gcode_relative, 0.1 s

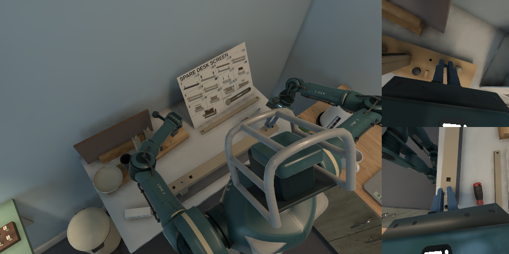R 307 -360 177, -14 56 -82, 97 25 0, 10. L 590 27 66, 34 7 -94, 20 -98 0, 10. Base. Camera -21 291 1220, 42 -29 -86, -56 -83 0

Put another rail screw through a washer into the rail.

T1 G91 G1 X0.0 Y0.0 Z0.0 A0.0 B0.0 C0.0 S0.2
T2 G91 G1 X-2.6 Y1.2 Z8.7 A0.0 B0.0 C0.5 S0.0
